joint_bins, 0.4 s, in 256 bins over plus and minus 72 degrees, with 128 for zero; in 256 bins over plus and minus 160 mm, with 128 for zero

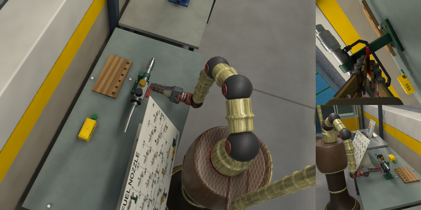R joints 69 66 48 66 115 90 -60, 463 -429 103, 100 -7 0, 4 50 -86, 7. Torso joints 425. Base. Camera 366 435 1556, 2 -46 -89, -97 -23 9

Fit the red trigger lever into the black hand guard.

128 128 128 128 128 128 128 0 128 128 128 128
